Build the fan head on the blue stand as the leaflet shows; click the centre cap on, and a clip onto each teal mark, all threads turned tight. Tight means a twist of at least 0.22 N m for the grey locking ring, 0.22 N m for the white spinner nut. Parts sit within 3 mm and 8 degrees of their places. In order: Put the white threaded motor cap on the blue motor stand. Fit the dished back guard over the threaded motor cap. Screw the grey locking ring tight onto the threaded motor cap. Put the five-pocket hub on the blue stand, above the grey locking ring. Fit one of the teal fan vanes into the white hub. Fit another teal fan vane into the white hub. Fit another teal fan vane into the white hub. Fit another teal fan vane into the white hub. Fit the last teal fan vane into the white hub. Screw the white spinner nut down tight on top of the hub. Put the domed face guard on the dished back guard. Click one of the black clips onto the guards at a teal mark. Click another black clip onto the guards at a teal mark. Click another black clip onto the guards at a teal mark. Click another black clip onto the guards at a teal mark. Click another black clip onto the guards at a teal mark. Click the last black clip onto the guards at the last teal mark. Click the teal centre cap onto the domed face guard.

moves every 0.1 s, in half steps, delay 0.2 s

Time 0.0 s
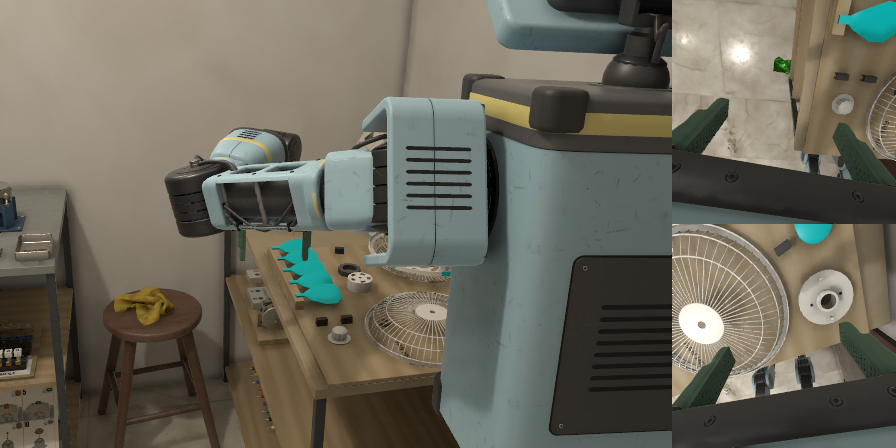C521 R593651572501600501599499515110e637622514 L478643558500600500599500515110e458585484

hold
R500500500500520500500e503498501 L512496498500498500500
R500500500500552500500e503498503 L530490495500496500500
R500500500500572500500e503498503 L552480492500490500500
R502502499500578500500e503500503 L572474490500486500500
R500498500500578500500e501498504 L589468489500482500500
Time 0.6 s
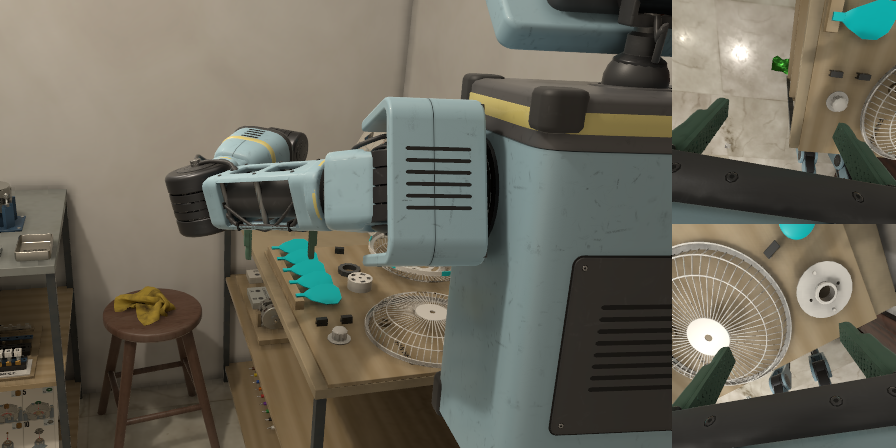C521 R593651572501600501598499482110e637622514 L484641557500600500598500519110e458585484

R500500500500578500500e501498502 L596466486498478501500
R500500500500578500500e501498502 L592464486500478500500
R502500499498578501500e501498502 L582470487500482500500
R500500500498578501500e501498502 L564478490499486498500
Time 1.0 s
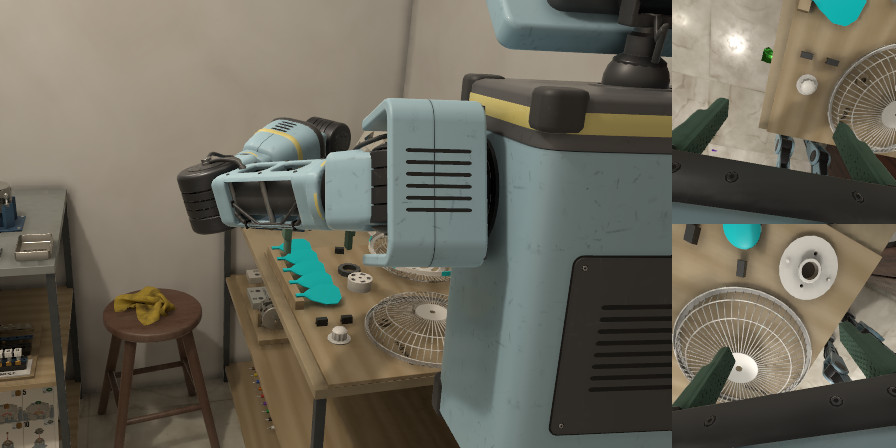C521 R593651572501600500572500430110e637622514 L504633555500600501594500534110e462585490

R500500500499578498500e501498502 L544484494499492498500
R500500500499558498500 L524492497
R500500500500526500500
Re505500503
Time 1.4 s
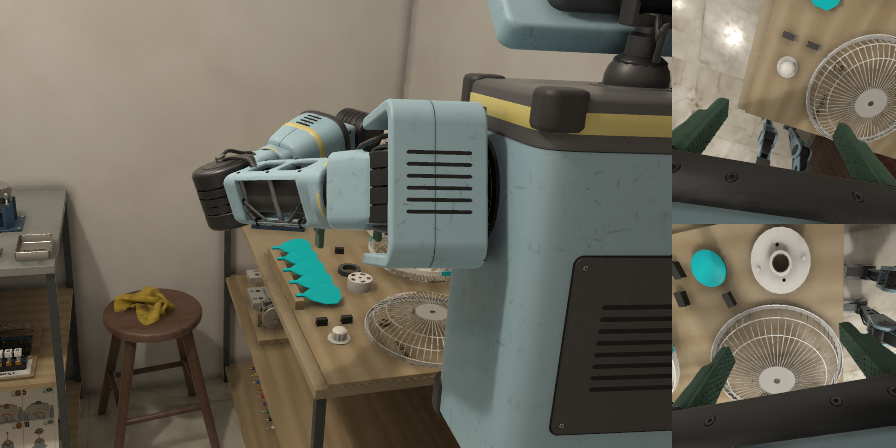C521 R594651572501600499526499403110e637622515 L515629553500600500592500540110e466586494

hold
hold
L500498500
hold
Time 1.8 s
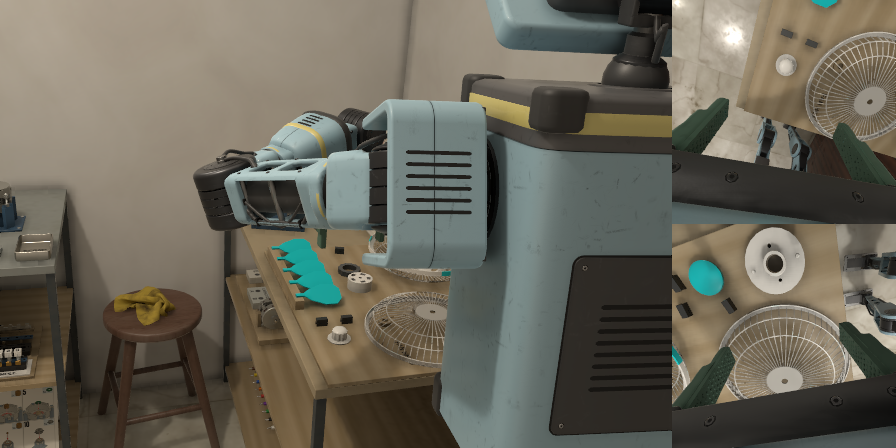C521 R593651572501600499524499403110e638622515 L515629553501600500592499540110e466586494

B500502500
B500505500
B500508499
B499510499
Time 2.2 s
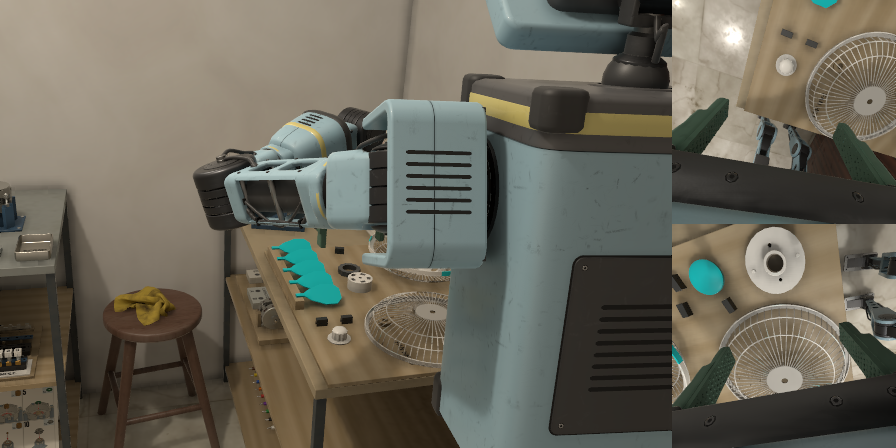C521 R592651572501600499524499403110e637622515 L514629553500600500592499540110e465586494

B499513499
B499515499
B499517498
B499519498
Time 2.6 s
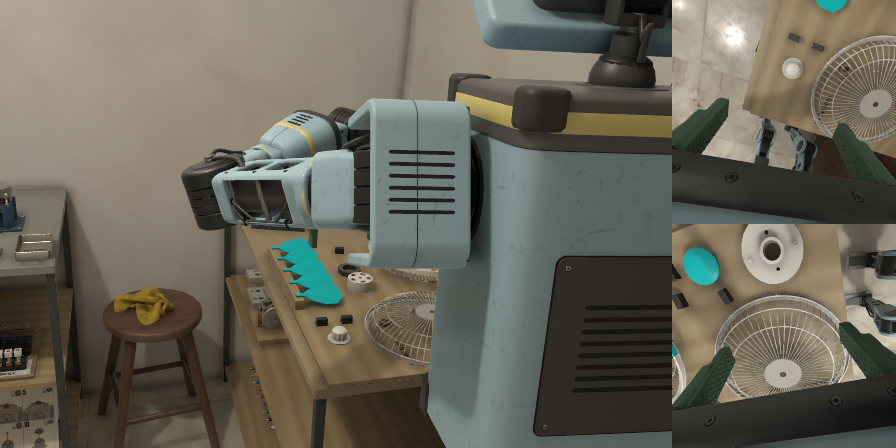C521 R587651571501600499524499403110e632622513 L508629552501600500592499539110e460586493

B499521498
B499523498
B499525498
B499527498
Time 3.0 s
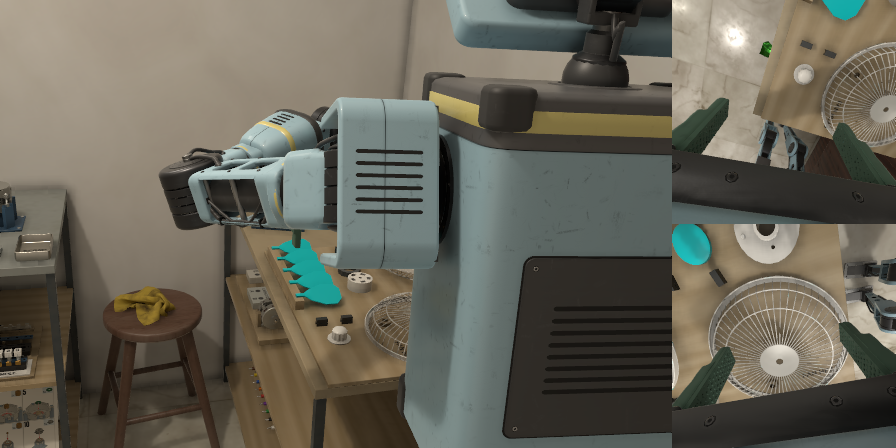C521 R578651569501600499523499403110e623622511 L499629550501600500592499539110e451586492

B498529497
B498531497
B498532497
B498534497
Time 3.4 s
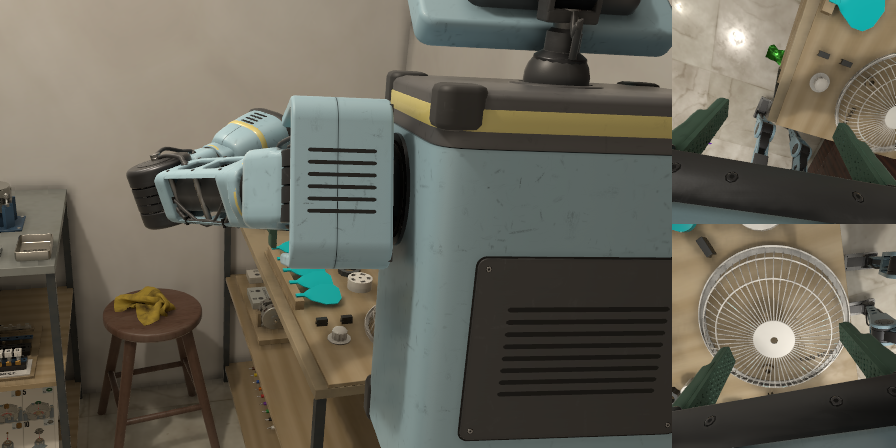C521 R568651567501600499522499403110e611622508 L489629549501600500592499538110e439586490

B498535497
B498536497
B498537497
B499538496
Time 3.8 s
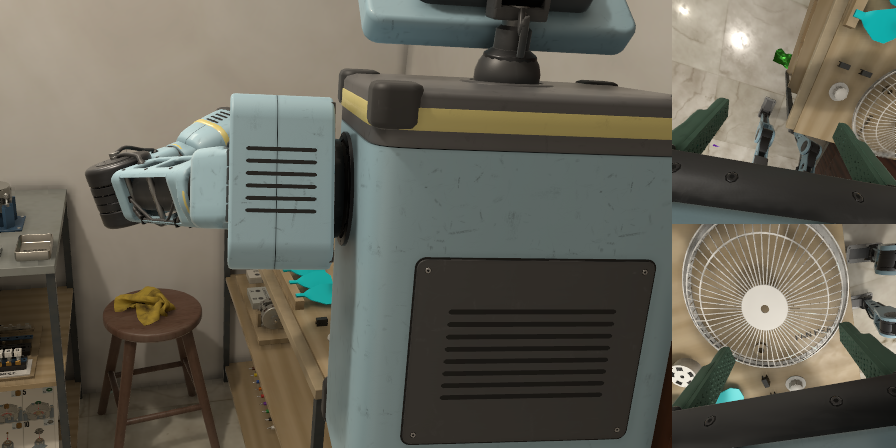C521 R552651563501600499521499402110e597622505 L473629546501600500593499537110e425586489

B499539496
B498539497
B497539497
B498540496
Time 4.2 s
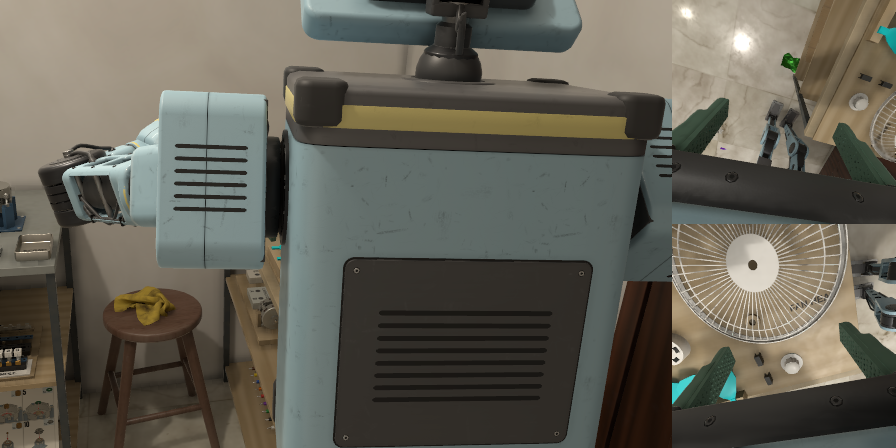C521 R539651561501600499520499402110e581622502 L459629545501600500593499536110e409586487

B498540496
B498540496
B498540497
B498539497
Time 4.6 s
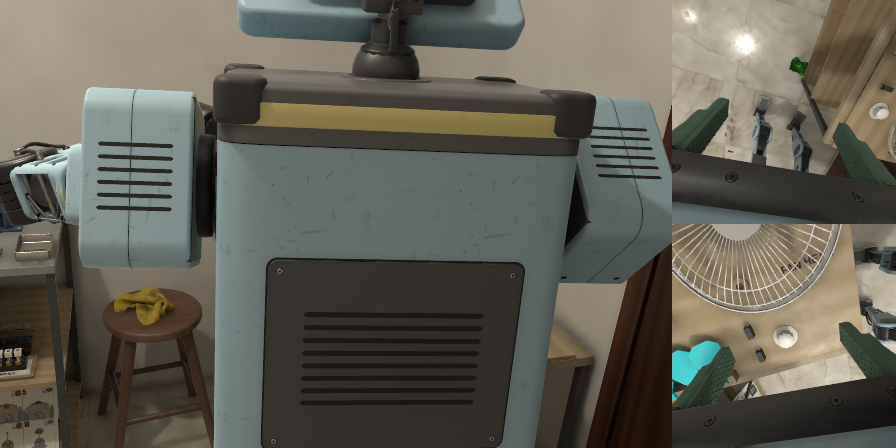C521 R523651558501600499519499402110e564622498 L443629542501600500594499535110e392586486

B498538496
B498538496
B498538497
B498536497
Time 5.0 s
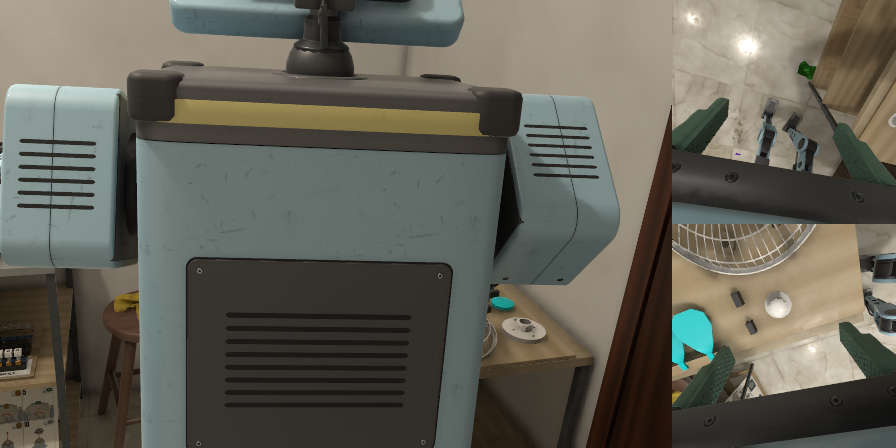C521 R506651555501600499518499402110e548622495 L426629540501600500594499534110e376586484

B498535497
B498534497
B498532497
B499531497
